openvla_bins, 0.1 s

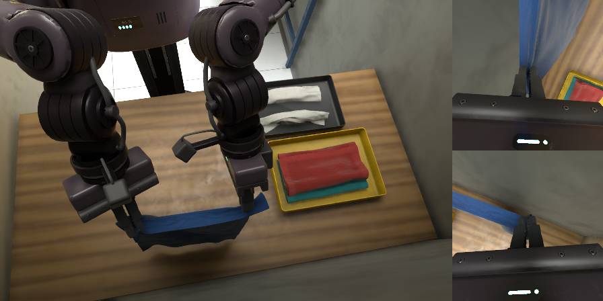R -146 119 485, 11 79 61, -80 44 -41, 4. L 35 90 540, 10 79 60, -22 -57 79, 4. Base. Camera 1012, 3 -33 -94

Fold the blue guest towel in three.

129 128 128 128 128 128 0 129 128 128 128 128 128 0 125 141 131
